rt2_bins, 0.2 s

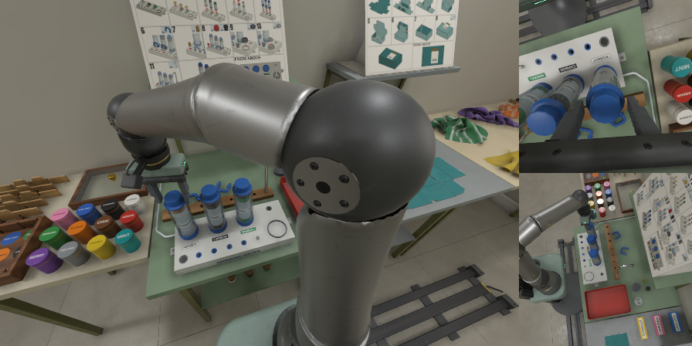R 384 250 213, 0 0 -100, 18 98 0, 58. Base. Camera 12 127 603, 70 -20 -69, -28 -96 0

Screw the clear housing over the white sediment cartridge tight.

0 128 128 128 128 128 128 169 128 128 128
